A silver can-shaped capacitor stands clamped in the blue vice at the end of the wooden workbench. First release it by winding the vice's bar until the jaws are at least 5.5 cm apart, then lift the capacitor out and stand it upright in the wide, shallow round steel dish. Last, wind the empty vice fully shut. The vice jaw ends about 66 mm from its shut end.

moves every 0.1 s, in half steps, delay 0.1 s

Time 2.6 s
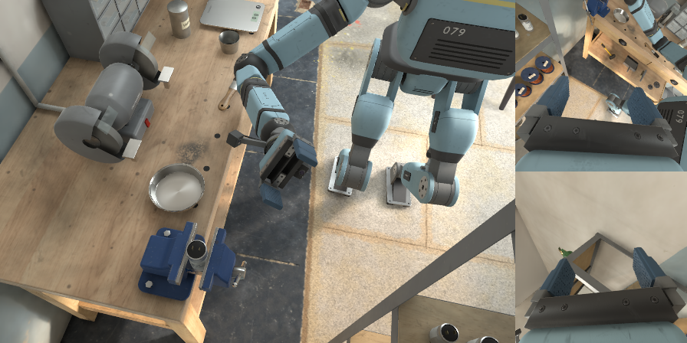C559 R516655327496457410448578465094e501714459 L651640372420559489477488597094e760682368

R493598420533546487500e512476442
R498606432539546492500e512474442
R499608446543544497500e514472443
R501606459547544502500e515468446
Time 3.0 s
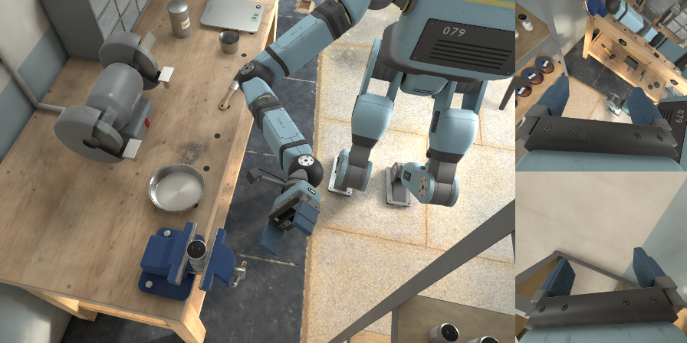C559 R515678312462483409448585506094e504708447 L651640372420559489477488597094e760682368

R501602475549542507500e517468447
R502596489551540508500e516470452
R500586500551538511500e517468454
R498574511550534513500e515466458
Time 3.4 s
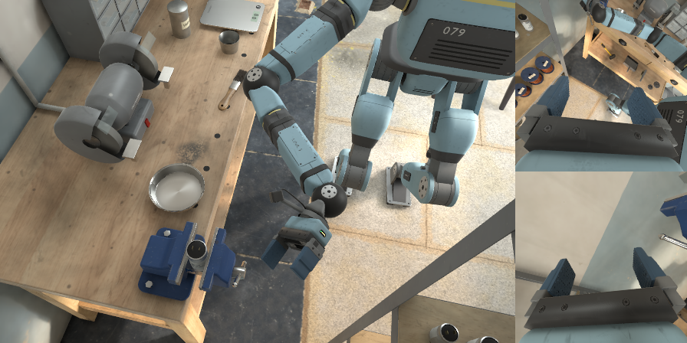C559 R516700309435512425451570553094e508702436 L651640372420559489477488597094e760682368

R495562520549534515500e515468462
R494550527548532514500e516470463
R495540529543530513500e515468467
R495530532540528514500e513472473
